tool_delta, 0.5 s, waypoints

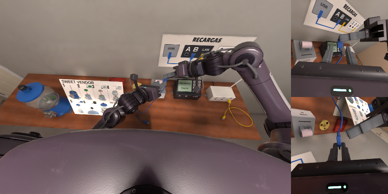R 110 393 334, -67 68 30, -73 -54 -41, 10. L 78 404 297, 69 26 67, 68 -54 -49, 34. Base. Camera 768, 0 88 48, 100 0 0

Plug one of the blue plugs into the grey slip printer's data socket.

R500499499500500500490 L500501501500500500500 B447396501
